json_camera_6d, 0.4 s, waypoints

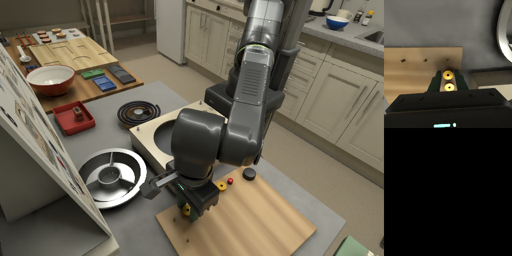R -9 181 501, -8 76 65, -64 -54 55, 32. Base. Camera 1345, 8 -76 -65
{"arm": {"position": [-0.009, 0.181, 0.501], "rotation": [-0.767, 0.371, -0.523, -0.637, -0.537, 0.553], "gripper": 0.032}, "base": [0.000, 0.000, 0.000]}

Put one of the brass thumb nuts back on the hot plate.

{"arm": {"position": [-0.009, 0.182, 0.502], "rotation": [-0.768, 0.371, -0.523, -0.636, -0.537, 0.554], "gripper": 0.000}, "base": [0.000, 0.000, 0.000]}
